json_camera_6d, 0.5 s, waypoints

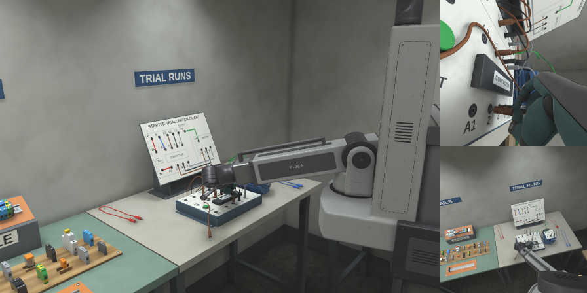R 71 210 1496, 67 64 38, -15 -38 91, 0, tips 13 43 100, 20 52 101, 7 32 71, -8 29 64, -17 31 58. Base. Camera 667, -1 -97 -26
{"arm": {"position": [0.071, 0.210, 1.496], "rotation": [-0.727, 0.669, 0.157, -0.155, -0.382, 0.911], "gripper": 0.000, "thumb": [0.013, 0.043, 0.100], "index": [0.020, 0.052, 0.101], "middle": [0.007, 0.032, 0.071], "ring": [-0.008, 0.029, 0.064], "little": [-0.017, 0.031, 0.058]}, "base": [0.000, 0.000, 0.000]}

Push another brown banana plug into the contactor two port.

{"arm": {"position": [0.072, 0.226, 1.499], "rotation": [-0.723, 0.673, 0.155, -0.155, -0.377, 0.913], "gripper": 0.000, "thumb": [0.020, 0.057, 0.092], "index": [0.023, 0.037, 0.089], "middle": [0.007, 0.032, 0.070], "ring": [-0.008, 0.029, 0.063], "little": [-0.017, 0.031, 0.058]}, "base": [0.000, 0.000, 0.000]}
